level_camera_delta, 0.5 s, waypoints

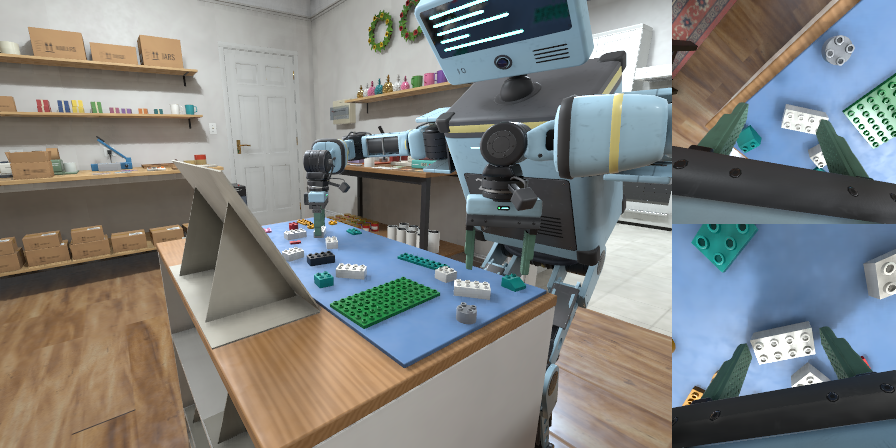R -57 273 1036, 0 100 1, -9 1 -100, 78. L 280 223 565, 0 100 0, -94 0 34, 78. Base. Camera 304, -1 24 97, 100 2 0

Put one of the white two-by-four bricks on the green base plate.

R500502500500500500460 L499500500 B500500500
